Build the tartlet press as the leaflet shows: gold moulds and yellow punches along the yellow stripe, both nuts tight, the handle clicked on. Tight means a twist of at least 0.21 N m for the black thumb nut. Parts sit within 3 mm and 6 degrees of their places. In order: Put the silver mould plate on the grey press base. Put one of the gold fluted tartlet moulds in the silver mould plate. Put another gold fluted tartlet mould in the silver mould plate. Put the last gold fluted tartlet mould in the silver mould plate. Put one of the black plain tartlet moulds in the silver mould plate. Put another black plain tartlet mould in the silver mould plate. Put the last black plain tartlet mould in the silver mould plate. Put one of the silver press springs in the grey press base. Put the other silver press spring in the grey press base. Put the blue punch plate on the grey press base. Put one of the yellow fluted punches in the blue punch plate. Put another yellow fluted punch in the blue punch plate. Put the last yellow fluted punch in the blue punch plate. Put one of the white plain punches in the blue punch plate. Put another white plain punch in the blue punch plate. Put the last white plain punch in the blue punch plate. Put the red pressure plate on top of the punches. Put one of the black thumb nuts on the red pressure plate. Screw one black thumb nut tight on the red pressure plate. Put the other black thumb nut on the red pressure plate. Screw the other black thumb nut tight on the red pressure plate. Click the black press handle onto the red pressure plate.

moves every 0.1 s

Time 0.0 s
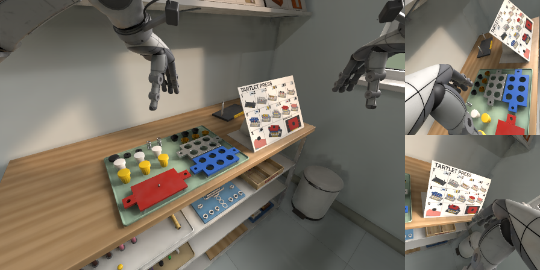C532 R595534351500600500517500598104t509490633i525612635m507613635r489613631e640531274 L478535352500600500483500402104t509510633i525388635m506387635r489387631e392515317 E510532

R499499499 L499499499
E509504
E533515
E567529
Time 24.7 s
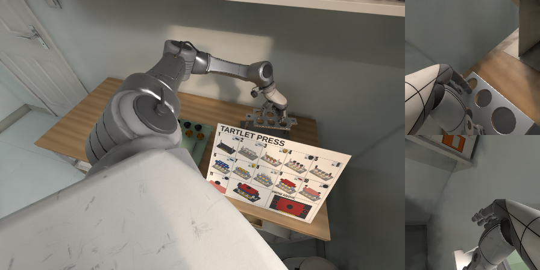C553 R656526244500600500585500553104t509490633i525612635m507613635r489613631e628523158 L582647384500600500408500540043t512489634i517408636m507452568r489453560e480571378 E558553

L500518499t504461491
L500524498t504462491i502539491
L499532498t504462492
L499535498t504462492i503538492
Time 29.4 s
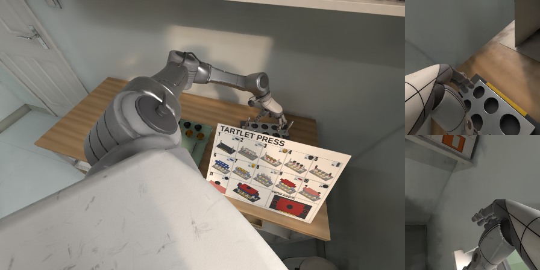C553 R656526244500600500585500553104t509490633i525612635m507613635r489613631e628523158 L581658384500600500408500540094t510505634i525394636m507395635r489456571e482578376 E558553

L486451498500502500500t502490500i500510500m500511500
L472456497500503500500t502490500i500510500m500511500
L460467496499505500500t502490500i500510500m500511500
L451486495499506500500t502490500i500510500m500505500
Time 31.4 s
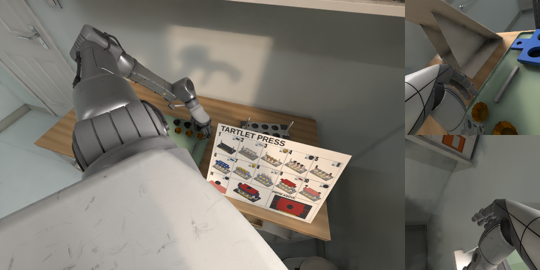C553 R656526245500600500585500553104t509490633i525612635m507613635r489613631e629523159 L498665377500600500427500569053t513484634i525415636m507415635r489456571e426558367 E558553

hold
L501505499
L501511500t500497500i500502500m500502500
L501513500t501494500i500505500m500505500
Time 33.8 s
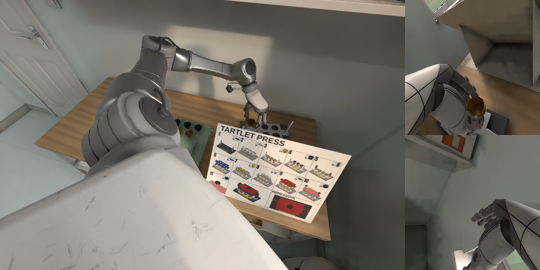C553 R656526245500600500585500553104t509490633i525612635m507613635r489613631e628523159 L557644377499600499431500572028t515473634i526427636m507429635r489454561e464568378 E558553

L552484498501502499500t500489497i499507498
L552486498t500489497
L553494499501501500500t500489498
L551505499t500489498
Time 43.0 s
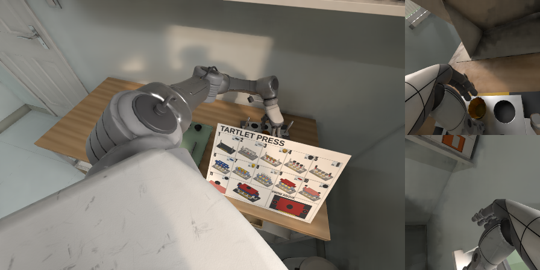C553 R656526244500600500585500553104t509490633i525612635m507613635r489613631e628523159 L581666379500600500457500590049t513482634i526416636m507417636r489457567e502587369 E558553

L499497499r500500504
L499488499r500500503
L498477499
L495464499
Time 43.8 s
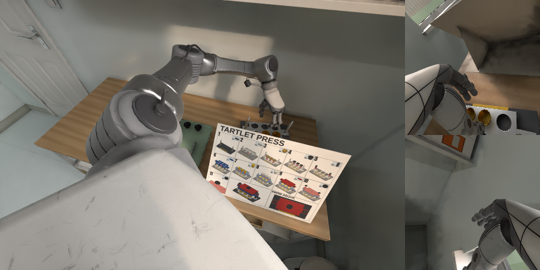C553 R655526244500600500585500553104t509490633i525612635m507613635r489613631e628523159 L572642379500600501449499586049t513482634i526416636m507417635r489457571e486574377 E558553

L450486503499488500500t500501500i499499500m500498500
L445499504499486500500t500502500i499498500
L445507503499486500500
L446510503499486500500i500499500
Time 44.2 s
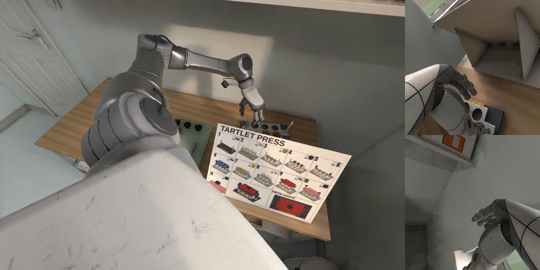C553 R656526244500600500585500553104t509490633i525612635m507613635r489613631e629523158 L550642381500600501433500575053t513484634i525415636m507415635r489457571e461567378 E558553

L447510503499486500500
L446510503499486500500
L446510502500487500500
L446511503500487500500
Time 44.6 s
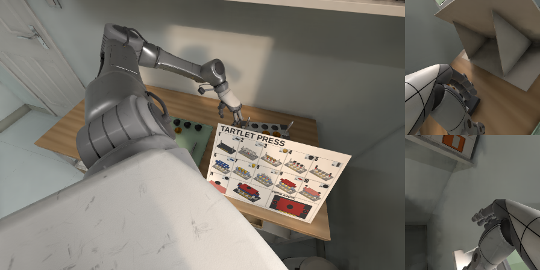C553 R656526245500600500585500553104t509490633i525612635m507613635r489613631e629523159 L528647383500600501420500560053t513484634i525414636m507415635r489457571e441559374 E558553

L446511503500486500500
L447510503500486500500
L447510502500487500500
L447510502500487500500
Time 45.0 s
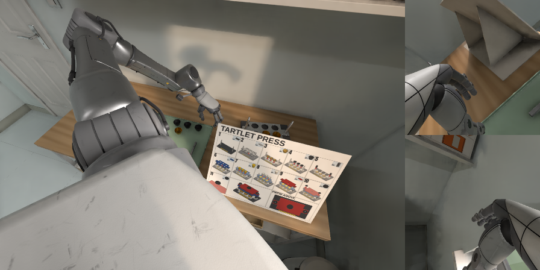C553 R656526245500600500585500553104t509490633i525612635m507613635r489613631e629523159 L506651384500600500409500542053t513484634i525414636m507415635r489457571e426549367 E558553

L446511502500486500500
L446511502500486500500
L446511502500487500500
L446512502501487500500e473498480
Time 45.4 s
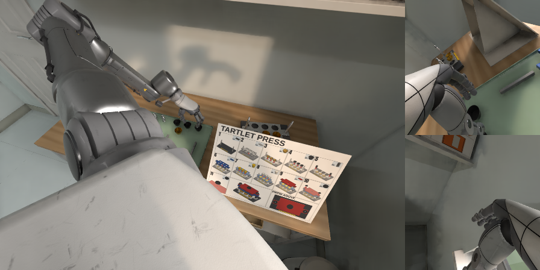C553 R656526245500600500585500553104t509490633i525612635m507613635r489613631e629523159 L484656386501600500403501524053t513484634i525414636m507415635r489457571e416542361 E558553

L450515502501487501500e472507479
L461520501500490501500e480515485
L476522501500494500500
L490514500501497500500
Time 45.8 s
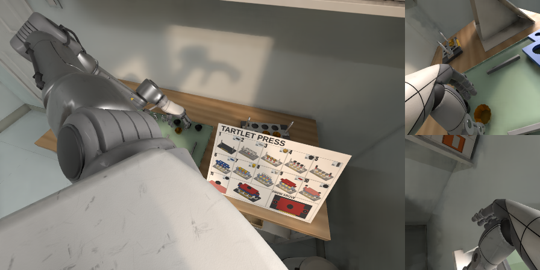C553 R656526245500600500585500553104t509490633i525612635m507613635r489613631e629523159 L470664387501600500401501511053t513484634i525415636m507415635r489457571e407548354 E558553

hold
L500499498
hold
hold
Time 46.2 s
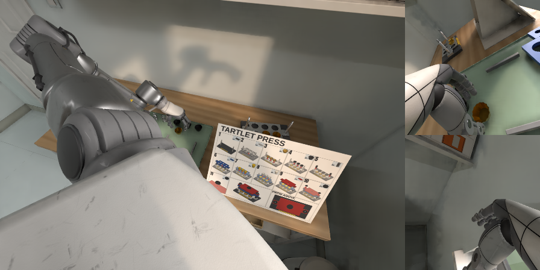C553 R656526245500600500585500553104t509490633i525612635m507613635r489613631e629523159 L469665387500600500401500511053t513484634i525414636m507415635r489457571e406549353 E558553

hold
L499505499
L499511499t500498500i500502500m500501500
L499513499t501494500i500505500m500505500
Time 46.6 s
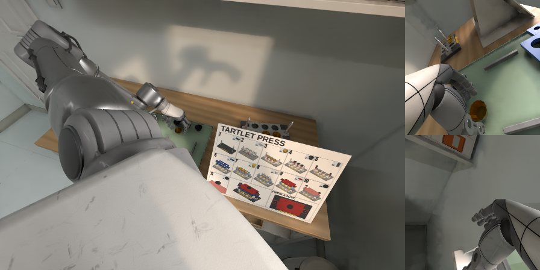C553 R656526245500600500585500553104t509490633i525612635m507613635r489613631e629523159 L469668387500600500401500511051t513483634i525416636m507415635r489457571e406551353 E558553

L500510499t501491500i500508500m500508500
L500506498500500500500t502490500i500510500m500510500
Lt502490500m500510500
Lt500497499i500502499m500501499
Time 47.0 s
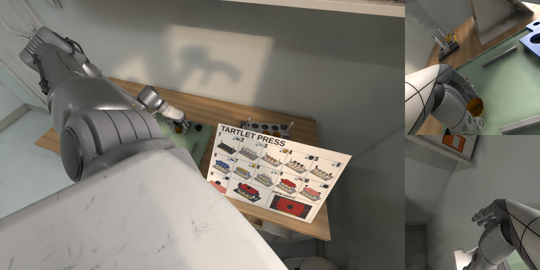C553 R656526245500600500585500553104t509490633i525612635m507613635r489613631e629523159 L469671387500600500401500511032t515474635i526425636m507426636r489457571e406555353 E558553

Lt500494498i500502499m499501499r500499497
L500496499t500491498i499504499m499502499r500500497
L504486499500502500500t500493498m500503499r500500497
L511475498500504500500t500492499i499507499m500505499r500500497
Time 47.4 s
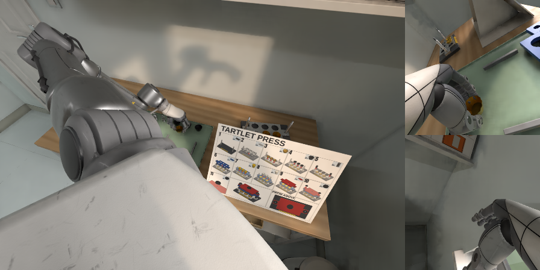C553 R656526245500600500585500553104t509490633i525612635m507613635r489613631e629523159 L471667387500600500401500513029t515471633i525425635m507426634r489456568e407552353 E558553

L527472497500510500500t500492499r500500497
L543475496500515500500t500492498r500499497
L552478496500518500500t500490498i500506499m500504499r500499497
L553480496500519500500t500490498r500499497
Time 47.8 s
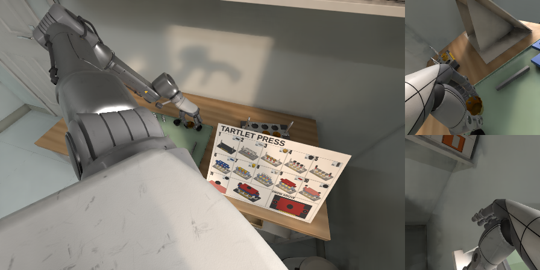C553 R656526245500600500585500553104t509490633i525612635m507613635r489613631e629523159 L488658386500600501406500534028t515471634i526427635m507427635r489455564e416546361 E558553

L553482496499519500500t500490498r500499497
L553482496499519500500t500490498
L554482495499519500500t500490498r500499498
L554482495500519500500t500490498r500499499
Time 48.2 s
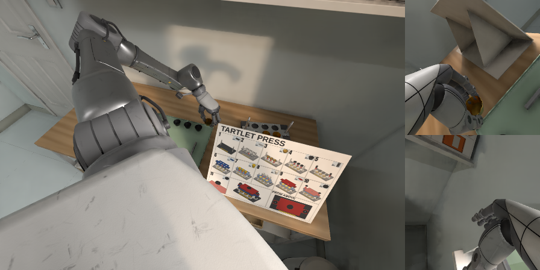C553 R656526245500600500585500553104t509490633i525612635m507613635r489613631e629523159 L511651384500600500419500558028t515471634i526427635m507427635r489454561e428551368 E558553

L554482495500519500500t499490498
L554482496500519500500t499490498m500505499
L554483496499519500500t499490498
L554483495499519500500t499490498
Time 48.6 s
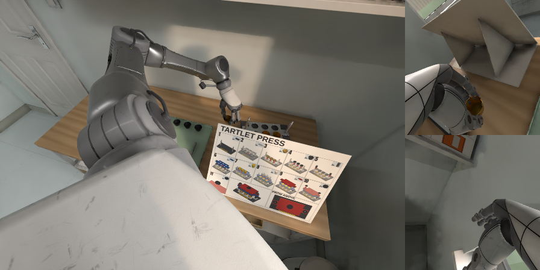C553 R656526245500600500585500553104t509490633i525612635m507613635r489613631e629523159 L530645383500600500435500576028t515471634i526427635m507427635r489454560e445561375 E558553

L554483495500519500500t499490498
L554484495501519500500t499490498
L554491495500519500500t499490498
L552502495500518500500t499490497
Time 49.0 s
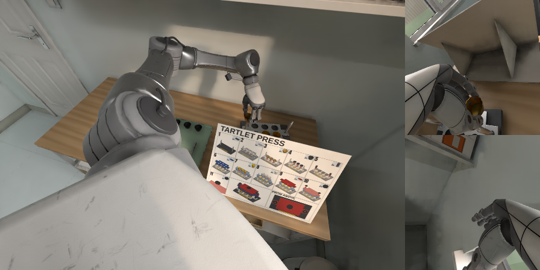C553 R656526245500600500585500553104t509490633i525612635m507613635r489613631e629523159 L556640381500600499462501593028t515471634i526427635m507428635r489454560e469568379 E558553

L544520495501515500500t499490497
L533536496501511500500t499490497
L518546497501507499500t499490498
L507547499501503499500t499492498i499504499m500503499
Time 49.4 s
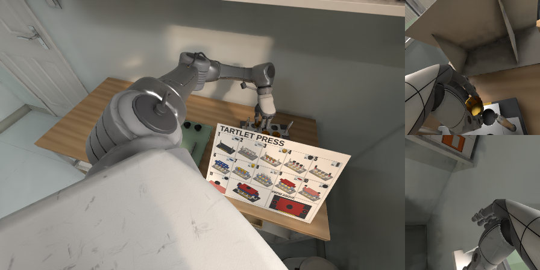C553 R655526244500600500585500553104t509490633i525612635m507613635r489613631e628523159 L568655380500600499477501597028t515471634i526427635m507428635r489454560e491579375 E558553

L500539499t500497500i500501500m500501500
L498528499t500501500i500499500m500499500
L498516499
L499507499i500499500m500499500
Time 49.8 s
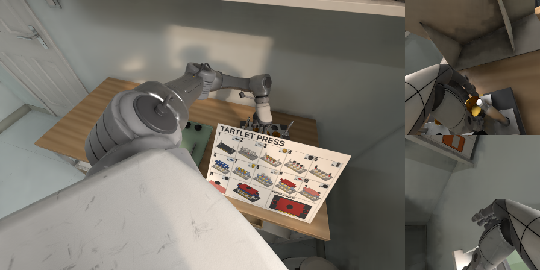C553 R656526244500600500585500553104t509490633i525612635m507613635r489613631e628523158 L568665380500600499477501597031t515473634i526426635m507426635r489454560e496586371 E558553

Lt500501500i500499500m500499500
Lt500503500i500497500m500497500
Lt499507500i500494500m500493500r500501503
Lt499508500i500492500m500492500r500501506
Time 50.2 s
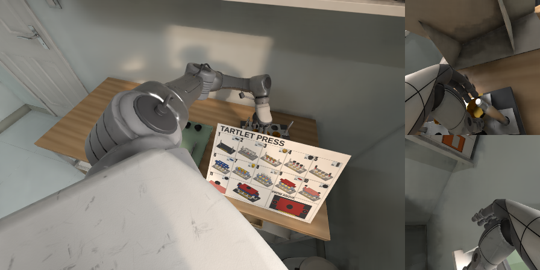C553 R656526244500600500585500553104t509490633i525612635m507613635r489613631e628523159 L568666380500600500476500597038t514476634i526422636m507422635r489454561e496586371 E558553

Lm500494500r500501506
L499500499r500501506
L499499499i499499500r500502505
L499495499500501500500
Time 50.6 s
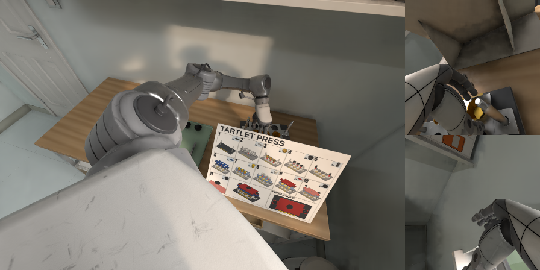C553 R656526244500600500585500553104t509490633i525612635m507613635r489613631e628523158 L568666380500600500476500597049t513482634i526416636m507417635r489456570e496586371 E558553

L499492499
L499493499r500500501
hold
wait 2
Lt500501500i500499500m500501500
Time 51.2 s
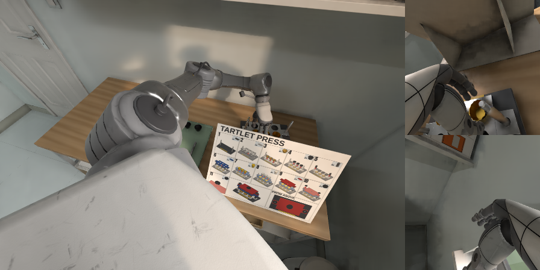C553 R656526244500600500585500553104t509490633i525612635m507613635r489613631e628523159 L568664380500600500477500597050t513482634i525416636m507417635r489457571e495585372 E558553

Lt499507501i499492501m499510497
Lt497516501i495482501m499527478
Lt496523500i493480500m500533457
Lt497520498i494481498m500521458
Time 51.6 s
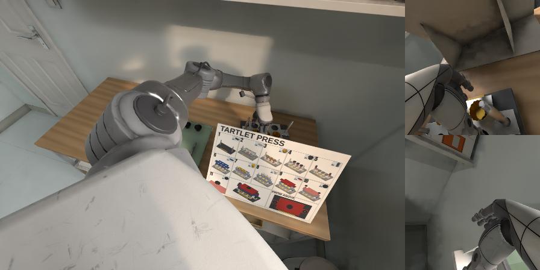C553 R656526244500600500585500553104t509490633i525612635m507613635r489613631e628523159 L568664380500600500477500597064t510503635i519395636m506450600r489457571e495585372 E558553

Li496489498m501508474
Lm501501488
Lm501501494
Lm500500496
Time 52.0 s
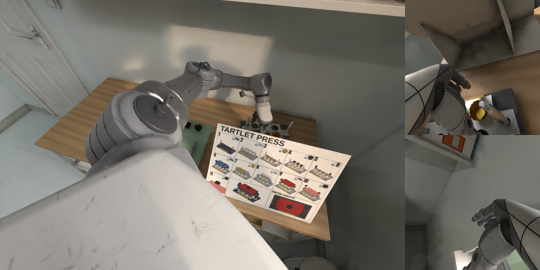C553 R656526244500600500585500553104t509490633i525612635m507613635r489613631e628523159 L568664380500600500477500597072t509510633i517389635m507453581r489457571e495585372 E558553

L499491499t501495501i500503501
L498477499t501491501i499506501
L495462500500499500500t502489500i500509500
L490451501500498500500t502490500i500510500
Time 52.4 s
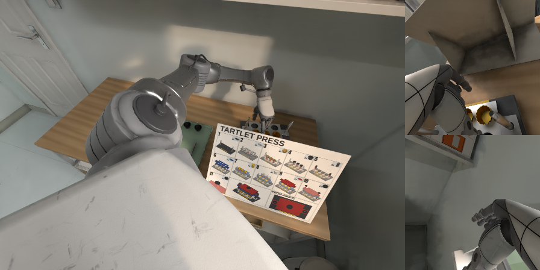C553 R656526244500600500585500553104t509490633i525612635m507613635r489613631e628523158 L567653380500600500476500597057t511499634i516398636m506453580r489457571e491580374 E558553

L480449502500496500500t502491500i500509500
L467457504499494500500t502491500i500510500
L455476506499491500500t502490500i500510500
L448496508499490500500t500499500i500499500
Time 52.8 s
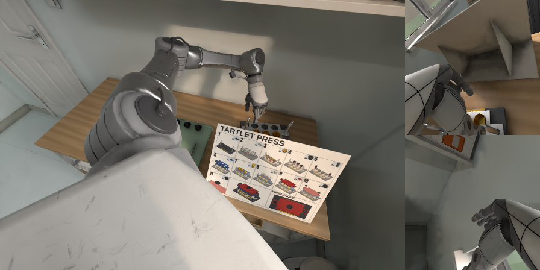C553 R656526244500600500585500553104t509490633i525612635m507613635r489613631e628523159 L553639383500600501467499594039t512487634i517411636m506453580r489457571e474569379 E558553

L445512508499489500500t500494500i500504500m500500499r500500499
L445519508499489500500t500499500i500503500m500500501r501500500
L446521508499490500500t501497500i500503500m500500501
L447522507499490500500t500502500r500500501
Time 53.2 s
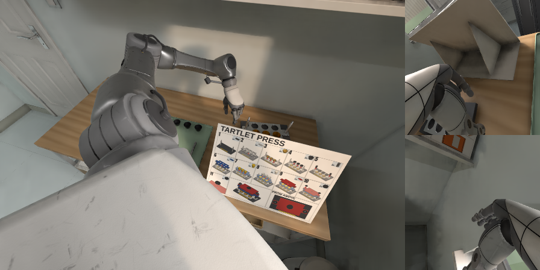C553 R656526244500600500585500553104t509490633i525612635m507613635r489613631e629523158 L533646386500600500454500589037t513486634i517412636m506453581r490457571e453566377 E558553

L447522507500490500500t500497500i500505500m500500499r500500499
L446521507500490500500t500502500i500501500r499500500
L446521507500490500500t500498500i499501500
L447521507500490500500t500499500
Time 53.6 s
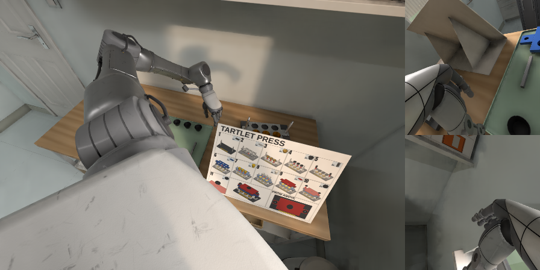C553 R656526245500600500585500553104t509490633i525612635m507613635r489613631e629523159 L508656390500600500440501580035t513485634i516414636m506453580r489457571e438563372 E558553

L453522506500491500500m500500501
L464523504501493500500
L478518502501496501500i501500500
L491508500
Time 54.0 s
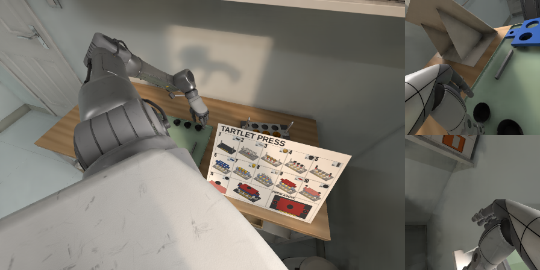C553 R656526245500600500585500553104t509490633i525612635m507613635r489613631e629523159 L496664392500600500433500574034t513484634i516414636m506453580r489457571e431564369 E558553

hold
hold
hold
hold
L500505499500499500500
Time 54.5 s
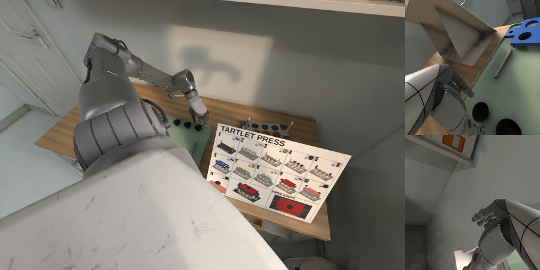C553 R656526245500600500585500553104t509490633i525612635m507613635r489613631e629523159 L495665392500600500433500574034t513484634i517414636m506453581r489457571e430564369 E558553

L500510500i500502500
L500512499t501496500i500506500
L500510499t501493500i499509500
Lt502490500i500510499
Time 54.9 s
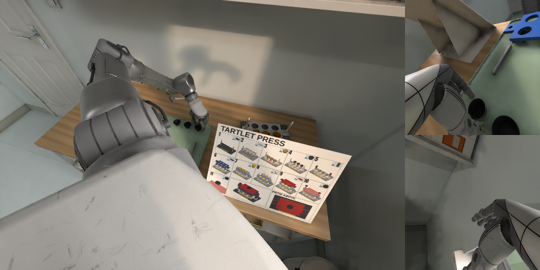C553 R656526245500600500585500553104t509490633i525612635m507613635r489613631e629523159 L495670392500600500433500574028t513481634i516420636m506453581r489457571e431568368 E558553

L500501498t502490500
Lt500501500
Lt500498499i501507499m500500498r501500499
L499496499t500493498i501511498m500500496r501500497
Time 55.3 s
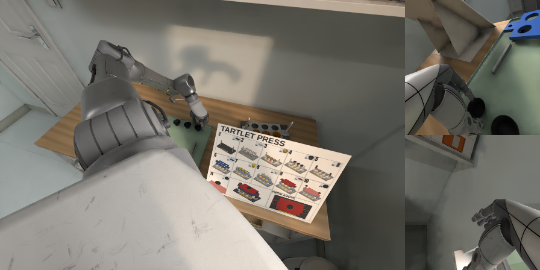C553 R656526245500600500585500553104t509490633i525612635m507613635r489613631e629523159 L495670392500600500433500574022t514477634i517425635m507453580r489457571e432568368 E558553

L500485499t501491498
L502471499t501489498i501510498m500500497r500500497
L508458499500498500500t501489498m500500497r500500497
L516451498500496500500t501489498i501511498m500500497r500500497
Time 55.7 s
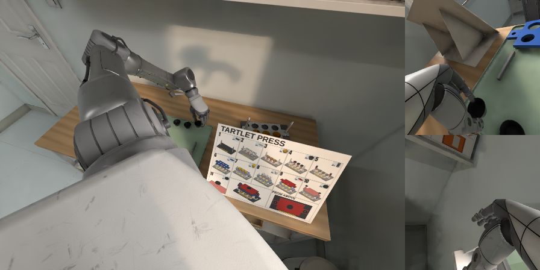C553 R656526245500600500585500553104t509490633i525612635m507613635r489613631e629523159 L497660392500600500432500573020t514476634i517426635m507453575r490457567e430560369 E558553

L528453498500493499500t501489498m500500497r500500497
L538461498499490499500t501489498m500500497r500499497
L546473498499488500500t501489498m500500497r500499497
L552483498500487500500
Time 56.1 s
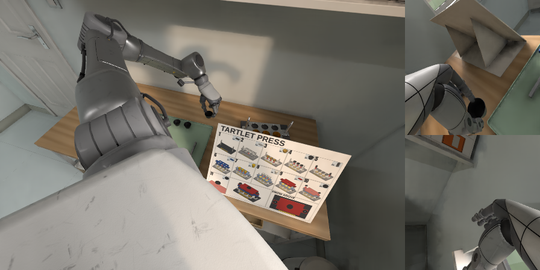C553 R656526245500600500585500553104t509490633i525612635m507613635r489613631e629523159 L512644392500600500423500563020t514476634i517427635m507453571r490456563e433552371 E558553

L555489497500486499500t501489498m500499497r500499498
L556491497500486499500
L555492497500486499500
L555492497501486499500t501489498m500499499r499498499
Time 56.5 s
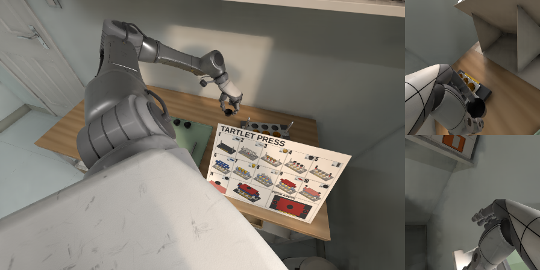C553 R656526245500600500585500553104t509490633i525612635m507613635r489613631e629523159 L535640391500600499411500547021t514476634i516427635m507452568r490455561e443557375 E558553

L555492497501486499500
L556493497501486500500
L556493497500486500500
L555492497501486499500
